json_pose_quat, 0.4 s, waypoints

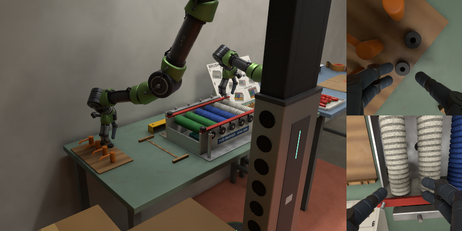R 403 -300 165, 0 0 -100, 0 100 0, 53, tips 0 -35 145, 12 35 147, -12 35 147. L 556 359 45, 0 0 -100, 50 -86 0, 34, tips 0 26 145, 12 -25 146, -12 -25 147. Base. Camera -655 990 719, 71 -59 -39, -65 -76 0
{"right": {"position": [0.403, -0.300, 0.165], "rotation": [0.001, -0.002, 1.000, -0.001], "gripper": 0.053, "thumb": [0.000, -0.035, 0.145], "index": [0.012, 0.035, 0.147], "middle": [-0.012, 0.035, 0.147]}, "left": {"position": [0.556, 0.359, 0.045], "rotation": [0.001, 0.965, 0.261, 0.000], "gripper": 0.034, "thumb": [0.000, 0.026, 0.145], "index": [0.012, -0.025, 0.146], "middle": [-0.012, -0.025, 0.147]}, "base": [0.000, 0.000, 0.000]}

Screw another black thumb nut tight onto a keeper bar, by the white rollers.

{"right": {"rotation": [-0.003, -0.002, 1.000, 0.003]}, "left": {"position": [0.555, 0.359, 0.018], "rotation": [0.002, 0.965, 0.262, 0.001], "middle": [-0.012, -0.024, 0.147]}, "base": [0.001, 0.000, 0.000]}
